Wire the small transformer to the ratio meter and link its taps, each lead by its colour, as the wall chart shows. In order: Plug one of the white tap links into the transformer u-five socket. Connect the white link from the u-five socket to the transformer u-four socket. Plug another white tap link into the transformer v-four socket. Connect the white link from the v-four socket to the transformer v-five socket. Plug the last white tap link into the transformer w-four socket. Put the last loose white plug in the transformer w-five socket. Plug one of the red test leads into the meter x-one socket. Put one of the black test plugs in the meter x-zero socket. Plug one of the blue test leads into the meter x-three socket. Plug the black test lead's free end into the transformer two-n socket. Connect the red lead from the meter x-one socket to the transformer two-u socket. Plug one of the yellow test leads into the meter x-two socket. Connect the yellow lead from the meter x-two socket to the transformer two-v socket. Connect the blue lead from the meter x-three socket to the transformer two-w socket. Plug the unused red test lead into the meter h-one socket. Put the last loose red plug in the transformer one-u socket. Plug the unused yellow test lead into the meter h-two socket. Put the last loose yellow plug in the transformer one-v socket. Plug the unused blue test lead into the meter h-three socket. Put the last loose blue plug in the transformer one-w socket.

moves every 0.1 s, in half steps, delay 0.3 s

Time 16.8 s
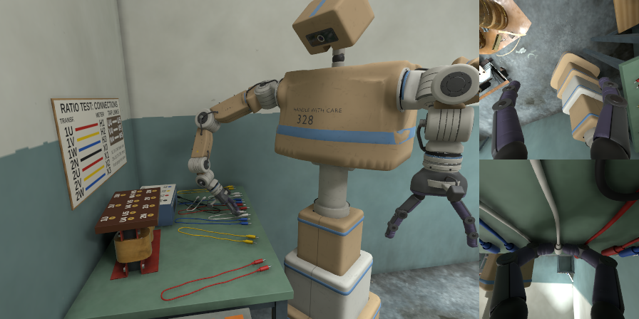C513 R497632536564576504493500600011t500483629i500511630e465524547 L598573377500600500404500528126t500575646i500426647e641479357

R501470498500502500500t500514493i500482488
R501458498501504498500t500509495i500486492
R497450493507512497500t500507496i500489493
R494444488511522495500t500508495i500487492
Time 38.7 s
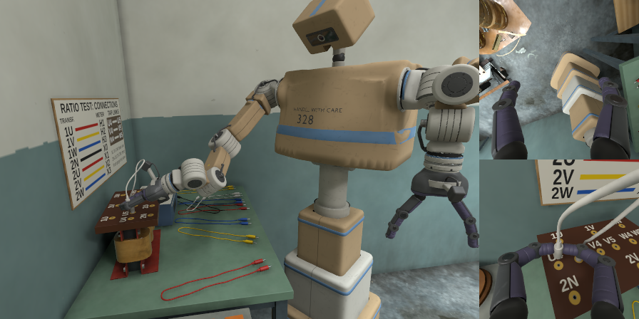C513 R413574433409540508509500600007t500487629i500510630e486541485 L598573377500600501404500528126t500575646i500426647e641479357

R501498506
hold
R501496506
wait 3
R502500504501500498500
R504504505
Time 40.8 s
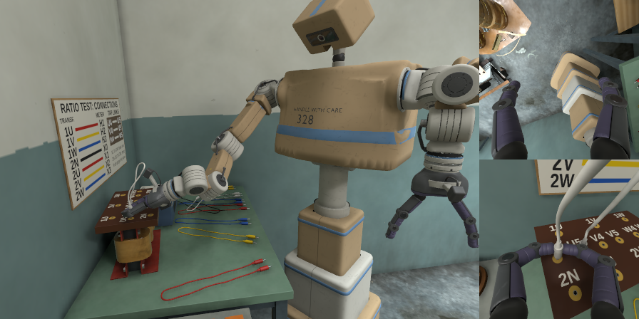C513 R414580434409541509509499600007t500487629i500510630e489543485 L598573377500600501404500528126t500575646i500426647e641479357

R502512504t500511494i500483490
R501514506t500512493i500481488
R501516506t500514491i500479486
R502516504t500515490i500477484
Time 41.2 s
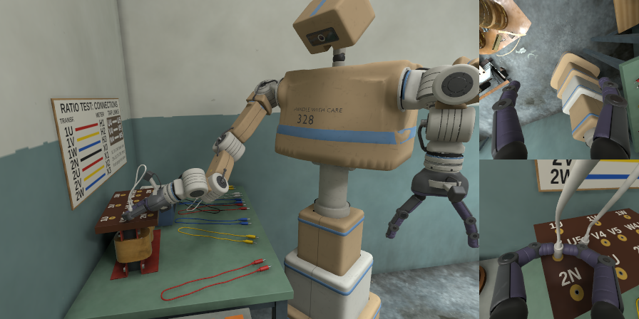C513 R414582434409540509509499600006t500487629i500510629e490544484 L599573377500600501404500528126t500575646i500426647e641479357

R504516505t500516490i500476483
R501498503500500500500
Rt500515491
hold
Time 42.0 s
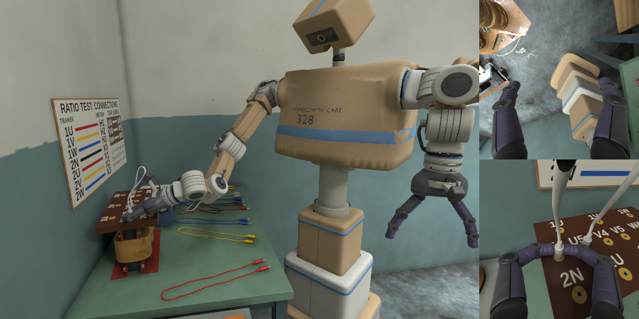C513 R413583434409541509509499600005t500489628i500510629e491544484 L598573377500600501404500528126t500575646i500426647e641479357

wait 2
Rt500508496i500486493
Rt500500499i500499500
Rt500498500i500501500
Rt500496500i500503500
Rt500492501i500508500
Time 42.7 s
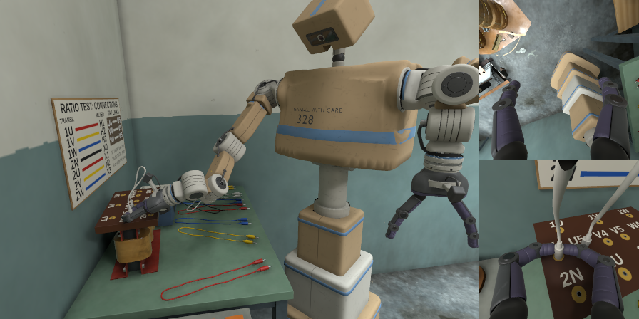C513 R414583434409540509509499600006t500488629i500511630e491544484 L598573377500600501404500528126t500575646i500426647e641479357

Rt500491501i500509500
Rt500495501i500507500
Rt500499500i500503500
Rt500501500
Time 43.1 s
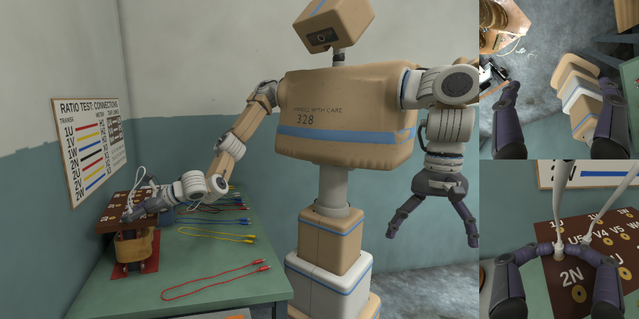C513 R414583433409540509509499600022t500480630i500518630e491544484 L598573377500600501404500528126t500575646i500426647e641479357

hold
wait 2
R504494505
R509492504
R518486502
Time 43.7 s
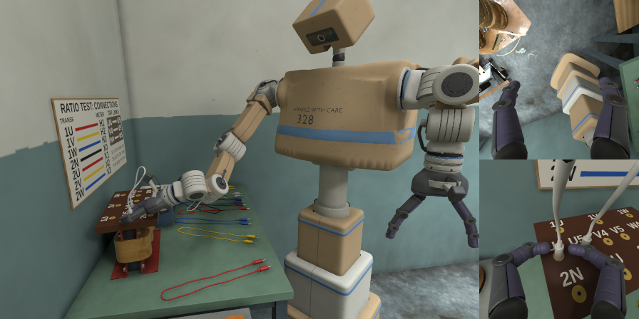C513 R414583434409540509509499600025t500479630i500521630e491544484 L598573377500600501404500528126t500575646i500426647e641479357

R529480500
R543470501
R557462498e494484488
R566466496501500498500e485470483
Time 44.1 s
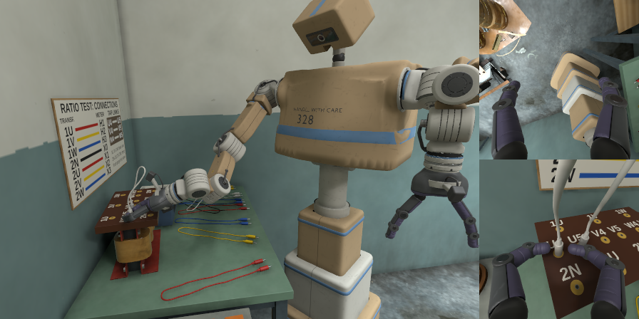C513 R416581433409541509509499600025t500479630i500521630e491544484 L598573377500600501404500528126t500575646i500426647e641479357

R568478496503498492500e476458481
R567500502507496483500e470460491
R562528509512496472500e476482510
R555552519514494461500e487518533
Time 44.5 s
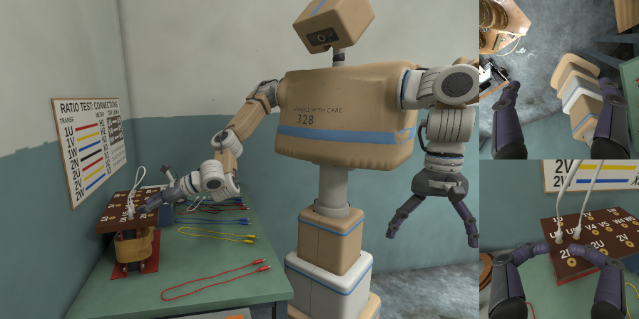C513 R428576432409542507508499600025t500479630i500521630e489541483 L599573377500600501404500528126t500575646i500426647e641479357

R546568529515492454500e498546552
R529574546511490452500e502562567
R511568566508490452500
R498562588505492455500
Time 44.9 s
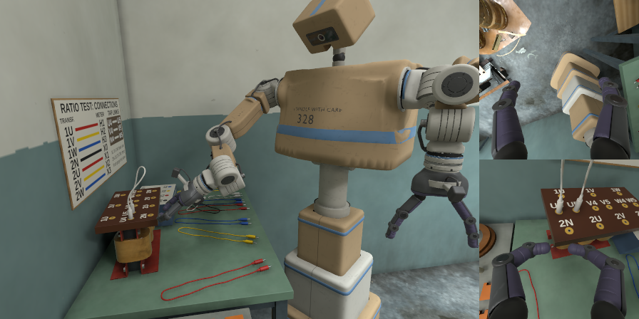C513 R441584434420560508501489599025t500479630i500521630e483537485 L598573377500600501404500528126t500575646i500426647e641478357

R484546601503496461500
R474536616502498465500
R469522619500498471500
R469512619500500478500
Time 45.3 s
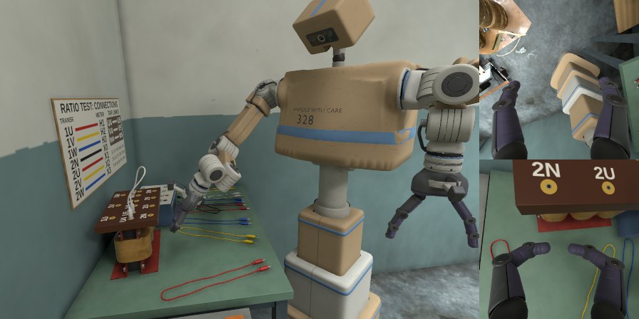C513 R444599448444583508490484598025t500479630i500521630e484549501 L598573377500600501404500528126t500575646i500426647e641479357

R471504621500500483500
R472502622503502485500
R477502618503502488500
R483508620505502489500
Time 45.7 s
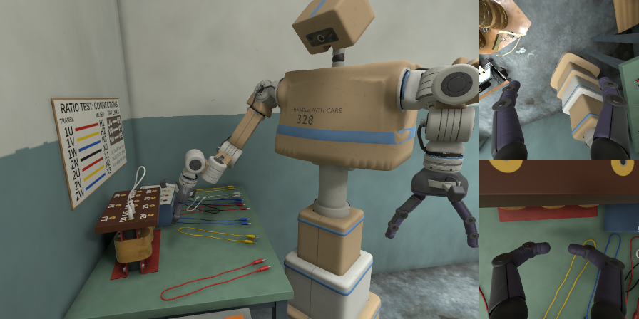C513 R438605473462592507486487598025t500479630i500521630e488557519 L598573377500600501404500528126t500575646i500426647e641479357

R493514619506504487500
R501518619509504487500
R503520619511504488500
R507520621509504487500
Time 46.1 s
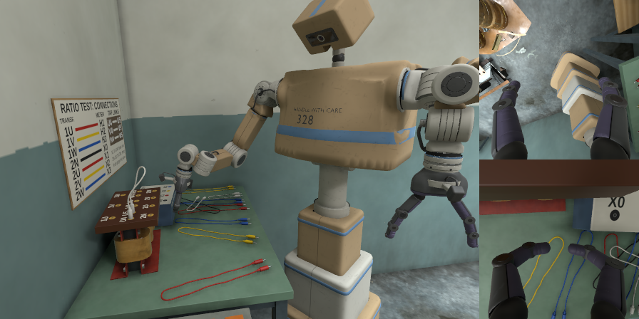C513 R433606499471595509485486598025t500479630i500521630e493560532 L598573377500600501404500528126t500575646i500426647e641479357

R509516621509504487500
R512512620509504487500
R515508619508502488500
R522506617506502487500
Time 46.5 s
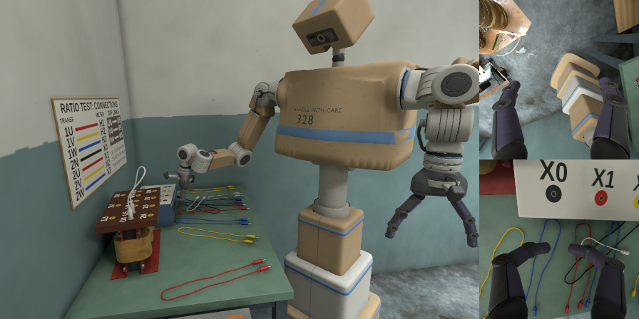C513 R434611528482597516486482597025t500479630i500521630e500562542 L598573377500600501404500528126t500575646i500426647e641479357

R529504617506502485500
R536504614504502483500
R544502613504500483500
R552504604502500482500
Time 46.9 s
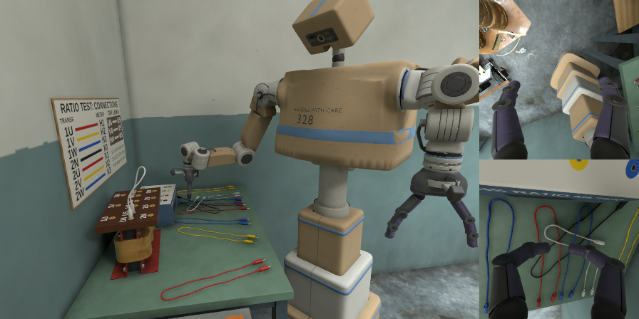C513 R439612554492598520485479597025t500479630i500521630e504562548 L598573377500600501404500528126t500575646i500426647e641479357

R559506591499502480500
R564508576496502481500
R571508563495502479500
R575512549493502478500
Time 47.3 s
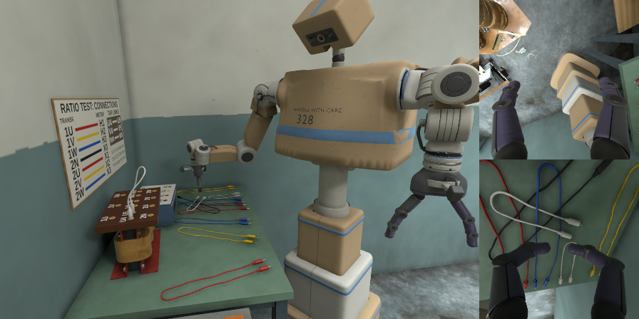C513 R450614576505598520483481597025t500479630i500521630e507561554 L598573377500600500404500528126t500575646i500426647e641479357

R580514543491502477500
R580514536490502476500
R578512534490504479500
R568510532491504482500
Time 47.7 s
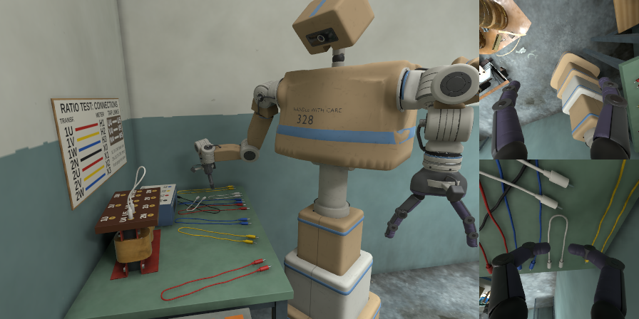C513 R465617588520597514481489598025t500479630i500521630e512561558 L598573377500600500404500528126t500575646i500426647e641479357

R557508527494502484500
R539504517496500488500
R525502510497500493500
R511500505
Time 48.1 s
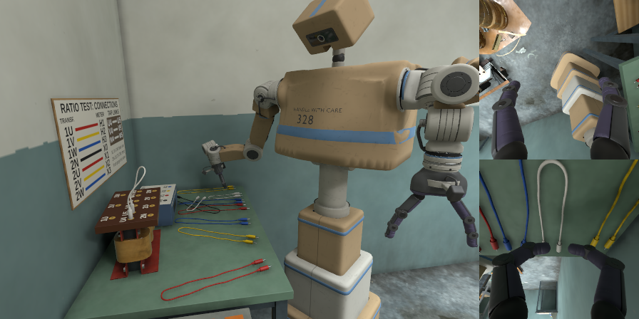C513 R479619594532594508483498598025t500479630i500521630e516560560 L598573377500600500404500528126t500575646i500426647e641479357

hold
R502498501
hold
hold
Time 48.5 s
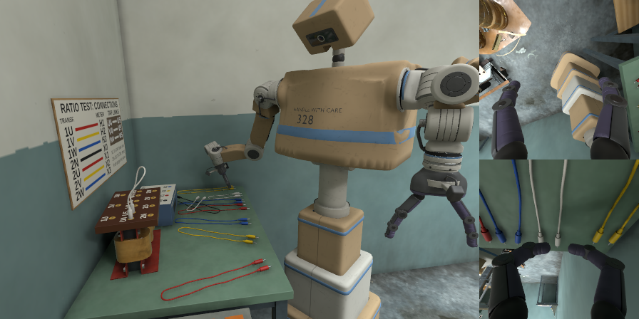C513 R483620595536593506483500598025t500479630i500521630e517560561 L598573377500600500404500528126t500575646i500426647e641479357

hold
hold
R502498497
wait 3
R513502502
R525506503498502499500
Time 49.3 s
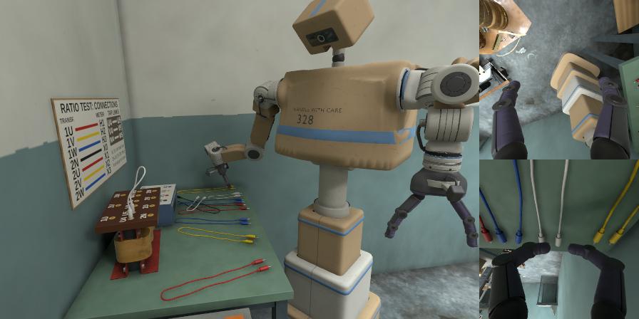C513 R483620595536593507483500598025t500479630i500521630e517560561 L598573377500600500404500528126t500575646i500426647e641479357

R543512505
R553516507501502498500
R562518509501502498500
R562520509500504500500
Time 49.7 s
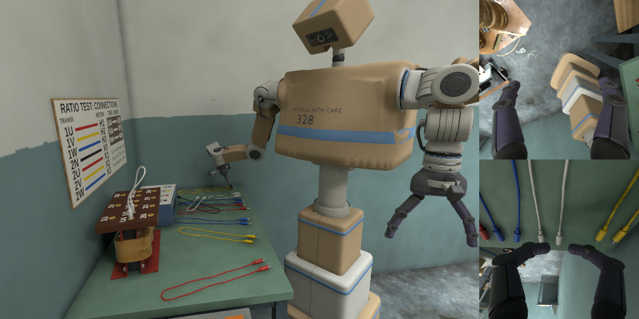C513 R486621595537593506483501599025t500479630i500521630e519560561 L598573377500600500404500528126t500575646i500426647e641479357

R556522507
R544524506
R525524503
R507524500
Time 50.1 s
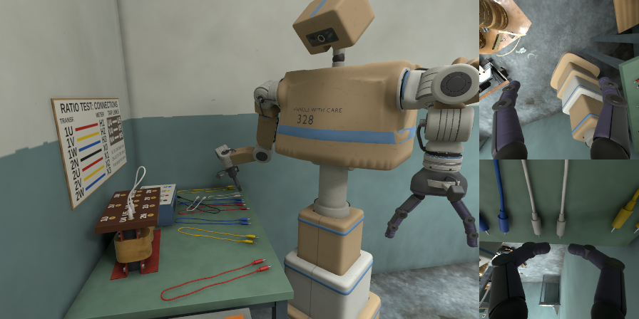C513 R499626597537593505486500599025t500479630i500521630e527562559 L598573377500600500404500528126t500575646i500426647e641479357

R488516499
R477506499
R471502497
R471500497
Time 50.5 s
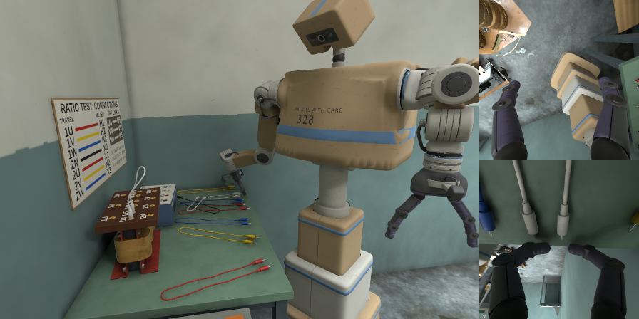C513 R503631597537593505486501599025t500479630i500521630e529564555 L598573377500600500404500528126t500575646i500426647e641479357

R473500496
R477500499
R484500499
R491500499500502500500
